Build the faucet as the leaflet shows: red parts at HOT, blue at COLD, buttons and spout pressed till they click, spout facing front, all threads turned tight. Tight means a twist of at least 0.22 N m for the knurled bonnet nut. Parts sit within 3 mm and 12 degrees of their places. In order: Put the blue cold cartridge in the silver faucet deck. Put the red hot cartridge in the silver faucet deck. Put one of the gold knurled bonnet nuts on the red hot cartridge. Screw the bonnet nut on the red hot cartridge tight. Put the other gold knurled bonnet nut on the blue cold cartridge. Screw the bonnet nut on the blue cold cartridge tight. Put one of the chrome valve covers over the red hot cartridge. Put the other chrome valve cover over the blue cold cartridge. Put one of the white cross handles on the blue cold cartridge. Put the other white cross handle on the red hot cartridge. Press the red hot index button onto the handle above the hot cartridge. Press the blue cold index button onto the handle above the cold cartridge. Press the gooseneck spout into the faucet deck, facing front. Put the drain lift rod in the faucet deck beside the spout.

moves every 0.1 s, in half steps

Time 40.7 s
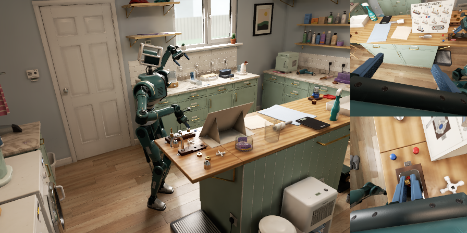C523 R514714706545586522544500410010e431663647 L517611865558557442419535454110e444643906

R500504500500500500522
hold
hold
R500500500
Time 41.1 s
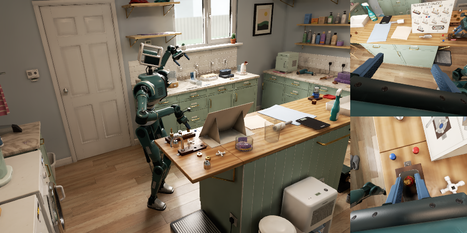C523 R514715706545587522544500410028e431663647 L517611865558557442419535454110e444643906

hold
hold
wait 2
R500478498
R502456496500502500522
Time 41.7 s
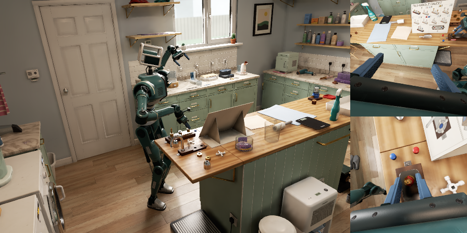C523 R514713706545587522544500410032e431662647 L517611865558557442419535454110e444643906

R505432488500506500500
R508420477500512502500
R516430459500524502500
R521450444500532500500
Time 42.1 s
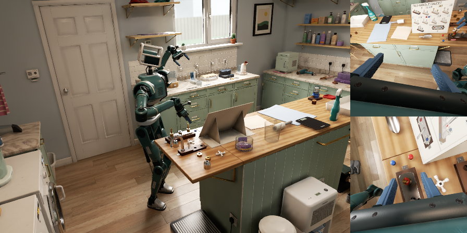C523 R515699702546587519537500407054e431657645 L517611865558557442419535454110e444643906

R524472434500536500500
R524488434500538500500
R522500434498538502500
R522500434498538502500
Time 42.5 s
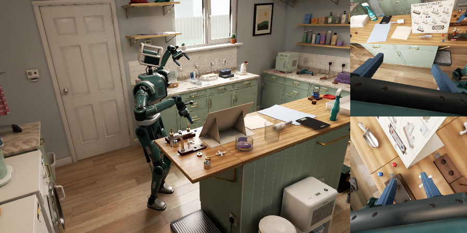C523 R521694686549587504507500400054e430656645 L517611865558557442419535454110e444643906

R522500434500536500500
R522500434500536500500
R520502434498538500500
R520500435498538500500
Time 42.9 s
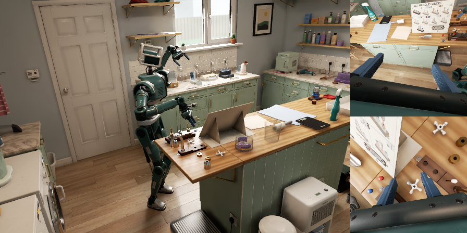C523 R525694672548587490479500402054e431656645 L517611865558557442419535454110e444643906

R520500435500536502500e518498502
R520500435500536502500
R520500435498538500500
R520500435498538500500
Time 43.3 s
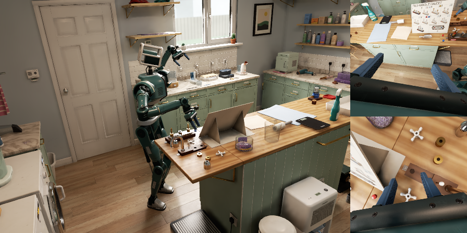C523 R529694658543588478453500412054e435656646 L517611865558557442419535454110e444643906

R520498434500536500500
R518500435500536500500
R518500435498538500500
R518498435498538500500
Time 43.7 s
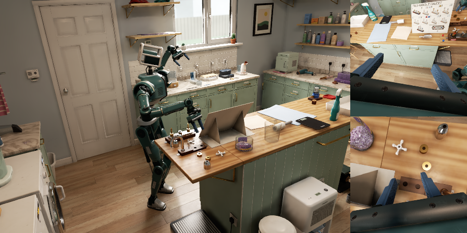C523 R532694646536588468433500425054e441658647 L517611865558557442419535454110e444643906

R520498435500536500500
R518500435500536500500
R518500437498538500500
R518500437498538500500
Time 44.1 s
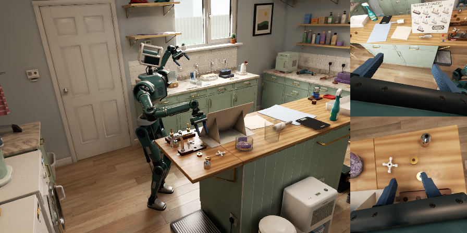C523 R536694632525588460415500447054e449659649 L517611865558557442419535454110e444643906

R518504437500536500500
R518514437500536500500
R515540439498536500500
R515564445498532500500
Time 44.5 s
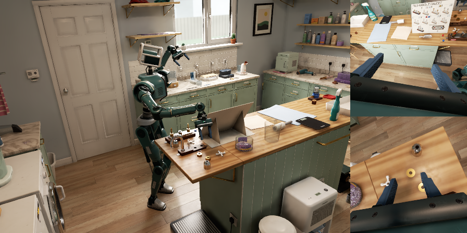C523 R540699617511588455403500475054e460659653 L517611865558557442419535454110e444643906

R512580459498524500500
R508580473498516498500
R504566482498508498500
R503546490500504500500
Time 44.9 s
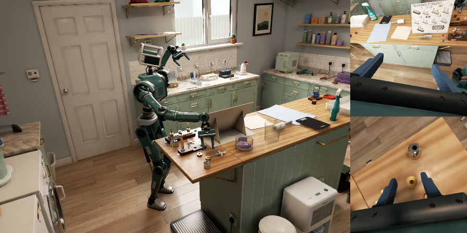C523 R542713610505588454401500489054e467663659 L517611865558557442419535454110e444643906

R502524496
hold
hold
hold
